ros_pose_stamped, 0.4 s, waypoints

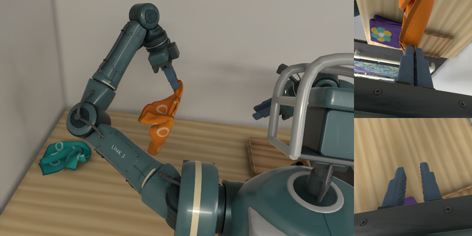R 435 29 1135, 25 66 -71, 97 -18 18, 22. L 425 285 1207, 2 -45 -89, 100 -1 3, 2. Base. Camera -428 264 1675, 82 0 -57, 6 -99 8
right_pose: {position: {x: 0.4346, y: 0.0291, z: 1.1352}, orientation: {x: -0.690, y: -0.614, z: -0.341, w: 0.176}}
right_gripper: {position: 0.0224}
left_pose: {position: {x: 0.4248, y: 0.2846, z: 1.2073}, orientation: {x: 0.693, y: 0.683, z: -0.155, w: 0.171}}
left_gripper: {position: 0.0018}
base: {forward: 0.0000, left: 0.0000, turn_left: 0.000}

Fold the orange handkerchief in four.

right_pose: {position: {x: 0.4309, y: 0.0279, z: 1.1039}, orientation: {x: -0.678, y: -0.587, z: -0.379, w: 0.229}}
left_pose: {position: {x: 0.4224, y: 0.2829, z: 1.2198}, orientation: {x: 0.704, y: 0.700, z: -0.082, w: 0.091}}
left_gripper: {position: 0.0002}
